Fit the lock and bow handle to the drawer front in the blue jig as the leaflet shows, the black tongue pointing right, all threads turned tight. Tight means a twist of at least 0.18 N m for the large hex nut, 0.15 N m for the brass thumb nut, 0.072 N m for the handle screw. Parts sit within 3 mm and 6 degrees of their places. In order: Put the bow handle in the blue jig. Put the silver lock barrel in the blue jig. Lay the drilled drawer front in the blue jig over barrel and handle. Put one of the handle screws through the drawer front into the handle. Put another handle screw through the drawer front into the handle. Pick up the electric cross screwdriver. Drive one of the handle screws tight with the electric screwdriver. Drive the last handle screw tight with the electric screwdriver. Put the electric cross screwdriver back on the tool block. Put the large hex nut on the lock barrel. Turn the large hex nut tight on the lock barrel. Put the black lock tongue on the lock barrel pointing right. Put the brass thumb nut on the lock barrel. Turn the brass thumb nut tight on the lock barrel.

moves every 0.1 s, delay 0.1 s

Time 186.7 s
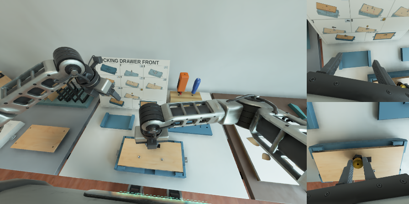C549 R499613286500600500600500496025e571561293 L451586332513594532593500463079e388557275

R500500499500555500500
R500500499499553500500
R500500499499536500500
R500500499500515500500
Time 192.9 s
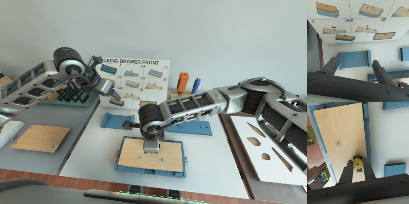C549 R499614286499600500510500600025e570550298 L451586332513594532593500463079e389558275

R501500500499555499500
R501500499499555499500
R501500499500555500500
R501500499500554500500
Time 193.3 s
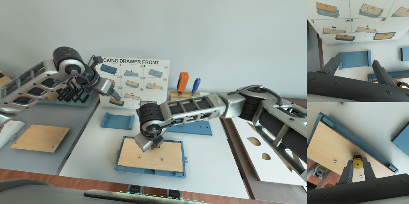C549 R499613286500600500579500562025e571556296 L451586332513594532593500463079e388557275

R501500499499554500500
R501500499499555500500
R501500499499555500500
R500500499500555500500
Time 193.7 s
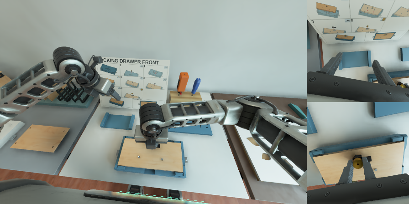C549 R499613286500600500599500486025e571563292 L451586332513594532593500463079e389557275

R500500499500553500500
R500500499499536500500
R500500499499515500500
hold
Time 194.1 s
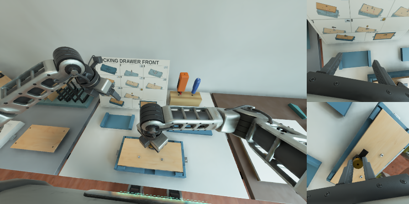C549 R499613286500600500567500425025e571569289 L451586332513594532593500463079e388557275

hold
R500500499500500500500
hold
R500500499500500500510
hold
R500500500
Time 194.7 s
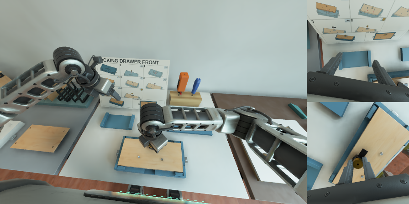C549 R499613286500600500564500423030e571569288 L451586332513594532593500463079e388557275

hold
R500500501500492500500
R500500500500471500500
R500500500500453500500
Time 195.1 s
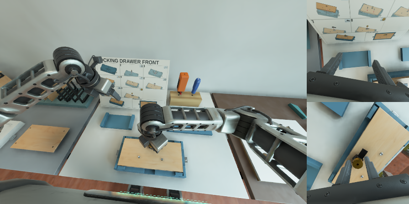C549 R499613286499600500568500426035e571569289 L451586332513594532593500463079e388557275

R500500500500446500500
R500500500500446500500
R500500500500445500500
R500500500500445500500
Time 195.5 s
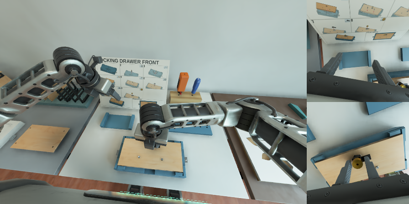C549 R499613286500600500600500490035e571562293 L451586332513594532593500463079e388557275

R500500500500445501500
R500500500500445501500
R500500500500446500500
R499499500500446500500
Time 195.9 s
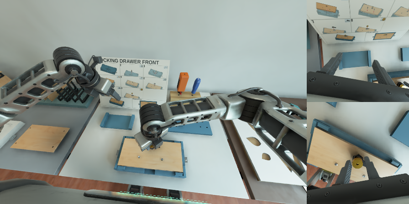C549 R499614286500600500575501566035e571555296 L451586332513594532593500463079e388557275

R500500500500445500500
R500500500500445501500
R500500500500445501500
R500500500500445500500
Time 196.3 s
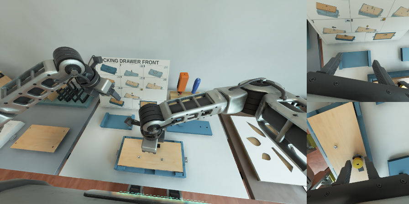C549 R499613286500600500505500600035e570549298 L451586332513594532593500463079e388557275

R500500500500445500500
R500500500500446500500
R500500500500446501500
R500499500500445501500
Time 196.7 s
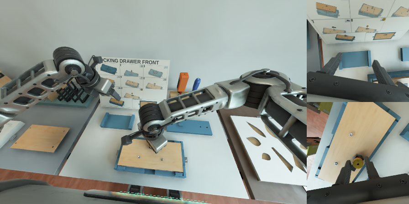C549 R499613286500600499432500573035e569544300 L451586332513594532593500463079e388557275

R500499500500445500500
R500500500500445500500
R500500500500445500500
R500500500500445500500
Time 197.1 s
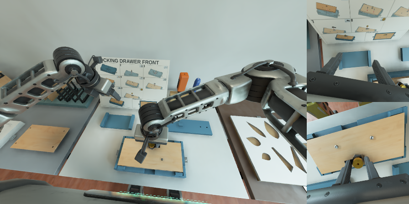C549 R499613286499600499400499501035e567539301 L451586332513594532593500463079e388557275

R500500500500445501500
R500500500500446500500e496487502
R500500500500446500500
R500500500500453500500
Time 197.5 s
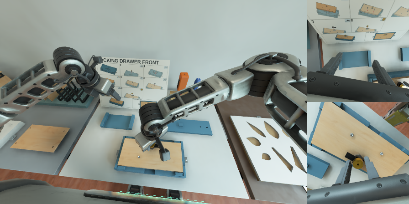C549 R499613286500600499430499429035e566534301 L451586332513594532593500463079e388557275

R500500500500474500500
R500500500500492500500
hold
R500500500500500500465
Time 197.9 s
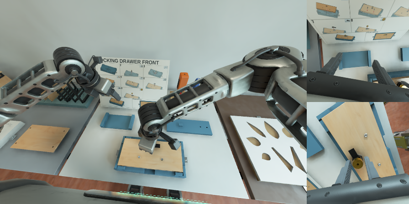C549 R499613286500600499466499406035e565532302 L451586332513594532593500463079e388557275

hold
hold
hold
R500500500500508500500
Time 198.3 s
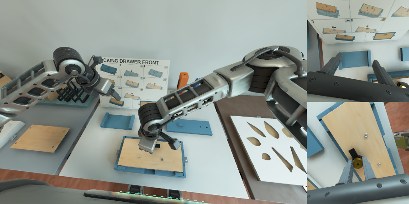C549 R499613286500600499466499406025e565532302 L451586332513594532593500463079e388557275

R500500500500528500500
R500500500500546500500
R500500500500553500500
R500500500500553500500
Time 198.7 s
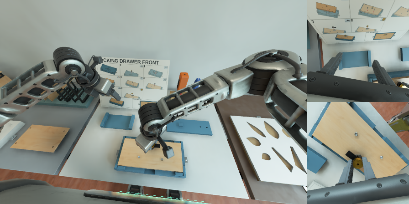C549 R499613286500600499427499431025e565534302 L451586332513594532593500463079e388557275

R500500500500553500500
R500500500500553500500
R500500500500554500500
R501500500500554500500
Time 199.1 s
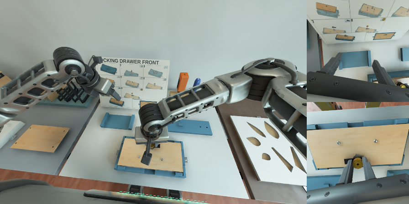C549 R499613286499600500401499512025e568539301 L451586332513594532593500463079e388557275

R501500500499553499500
R501500500499553499500
R501500500500554500500
R501500500500554500500
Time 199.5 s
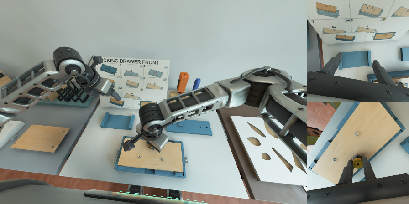C549 R499614286499600500431500572025e569543300 L451586332513594532593500463079e388557275

R501500500500553499500
R501500500500553499500
R501500500499553500500e503509497
R501500500499554500500
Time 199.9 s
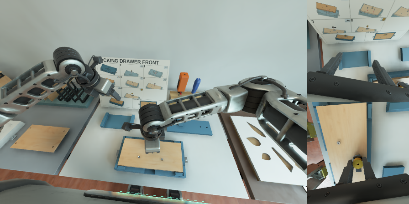C549 R499614286499600500502500600025e570549298 L451586332513594532593500463079e388557275

R501500500499554500500
R501500500499549499500
R501500500500539499500
R501500500500530500500
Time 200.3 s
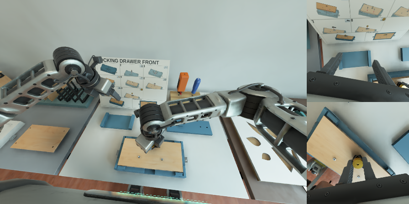C549 R499613286500600500573500569025e571554296 L451586332513594532593500463079e388557275

R501500500500527500500
R501499500500526500500
R501499500500526500500
R501499500500526500500
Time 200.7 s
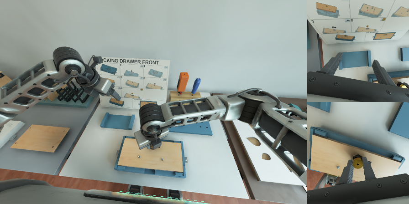C549 R499613286500600500591500540025e571557295 L451586332513594532593500463079e389557275

R501499500500526500500
R501499500499527500500
R501499500499527500500
R501499500500527500500
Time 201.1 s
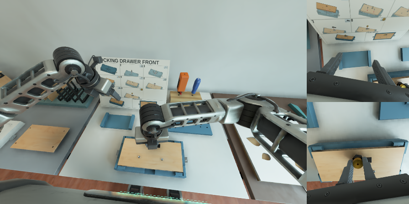C549 R499613286499600500600501503025e571560294 L451586332513594532593500463079e389557275

R501500500500527499500
R501500500500527499500
R501500500500527500500
R501500500500523500500
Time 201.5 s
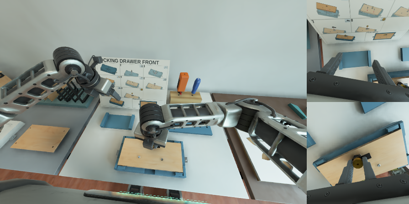C549 R499613286500600500594500465025e571564292 L451586332513594532593500463079e389557275

R501500500500513500500
hold
hold
R500500499500508499500
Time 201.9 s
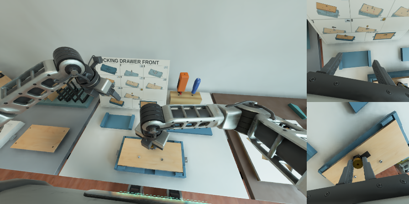C549 R499613286499600500587500451024e571566291 L451586332513594532593500463079e389557275

R500500499500515499500
R500500500499512500500
hold
R501500500500502500500
